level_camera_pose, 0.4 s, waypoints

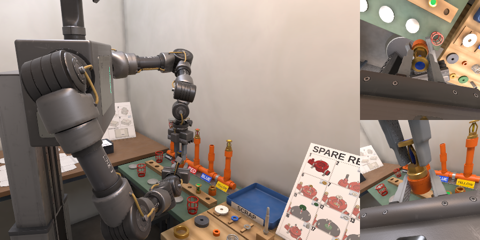R 6 483 1050, 21 0 98, 98 0 -21, 37. L 4 437 1040, 0 100 0, 74 0 -68, 28. Base. Camera 668, 0 25 97, 100 -1 0
R502621512521500598598500479037 L501609510500600500574500432028 B500500500

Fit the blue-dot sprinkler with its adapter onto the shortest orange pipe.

R502621512519500598598500481066 L501609510500600501572500431000
